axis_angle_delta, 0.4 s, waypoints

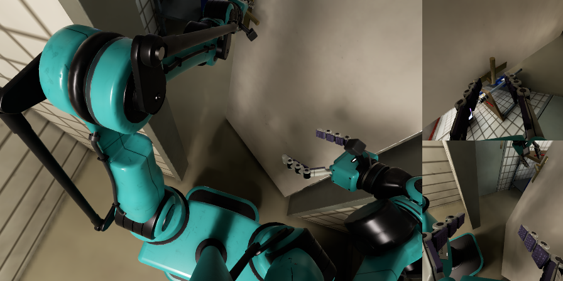R 302 -139 1104, 45 68 -58, 81 -58 -7, 116. L 717 118 1108, 82 -14 -56, -52 24 -82, 54. Camera 28 18 1638, 37 12 -92, 31 -95 0

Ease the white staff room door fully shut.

right position: 0.0 0.0 0.0
left position: 1.4 0.1 -0.9; rotation: 0.97 -0.05 -0.22 11.1; gripper: 5.3
